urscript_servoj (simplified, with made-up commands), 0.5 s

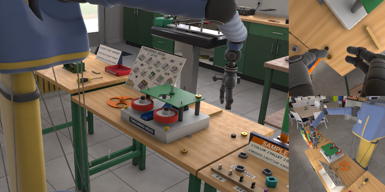R joints 83 59 -106 91 -69 -4 73, 736 -508 904, -1 0 -100, 65 76 0, 50, tips 0 -37 160, 15 36 161, -15 36 161. Torso joints 869. Base. Camera -515 -1518 1548, 55 75 -36, 81 -58 3
servoj([1.4561, 1.0246, -1.8523, 1.5905, -1.1973, -0.0679, 1.2705])
rq_move(171)
set_thumb([0.000, -0.037, 0.160])
set_index([0.015, 0.036, 0.161])
set_middle([-0.015, 0.036, 0.161])
set_torso([0.869])
set_base([0.000, 0.000, 0.0000])

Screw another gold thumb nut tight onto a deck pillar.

servoj([1.4709, 0.9807, -1.9771, 1.3954, -1.0815, 0.0156, 0.4966])
set_base([0.000, 0.000, 0.0002])
